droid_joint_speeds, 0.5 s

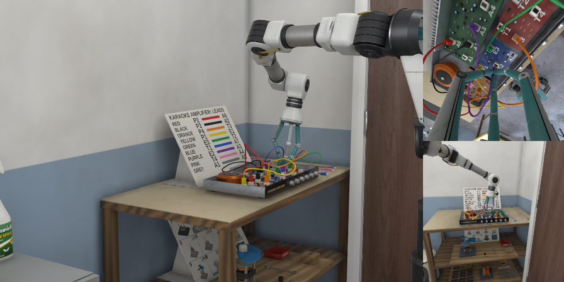R joints 112 84 96 76 -91 -73 97, -216 -702 930, 21 -6 -98, -20 97 -10, 0, tips 0 -7 201, 5 4 201, -4 4 200. Torso joints 492. Base. Camera 1593 686 1345, -71 -69 -15, -70 72 0

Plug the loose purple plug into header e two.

[0.00, 0.00, 0.00, 0.00, 0.00, 0.00, 0.00, 0.97, 0.000, 0.000, 0.000, 0.000, 0.000, 0.000, 0.000, 0.000, 0.000, 0.000, 0.000, 0.000, 0.000]
